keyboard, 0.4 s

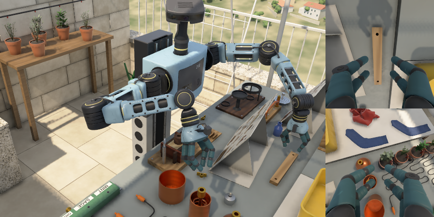R 145 697 783, 27 83 -48, -84 -5 -55, 21, tips 18 -18 131, 19 18 131, -19 18 131, -19 -18 131. L 620 886 1143, 5 100 -5, 77 -7 -63, 48, tips 18 32 131, 19 -32 131, -19 -32 131, -19 32 131. Base. Camera 1008, 1 53 85, 100 -3 0

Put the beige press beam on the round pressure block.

L> f31 i2 j2
